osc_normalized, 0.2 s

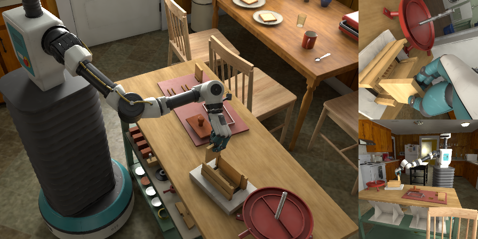R 268 -739 182, -41 5 -91, -4 -100 -4, 8, tips 16 33 125, 24 56 126, 7 55 126, -10 42 58, -22 41 52. Base. Camera -482 -1336 1244, 49 52 -69, 73 -68 1

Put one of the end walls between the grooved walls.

[0.011, -0.012, -0.008, 0.000, -0.007, 0.028, 1.00, 0.000, 0.000, 0.000, 0.000, 0.000, 0.000, 0.000, 0.000, 0.000, 0.000, 0.000, 0.000, 0.000, 0.000, 0.000, 0.000, 0.000, 0.000]
